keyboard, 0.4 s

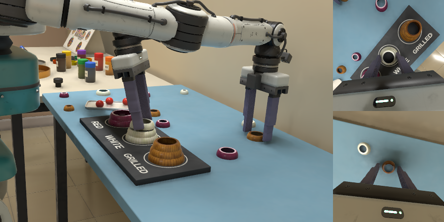R 261 342 986, 0 100 0, 50 0 -86, 66. L -42 301 908, 22 97 -6, -24 0 -97, 56. Camera 361, 2 29 96, 100 -5 0

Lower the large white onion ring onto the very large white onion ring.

R> f5 L> f2 x1
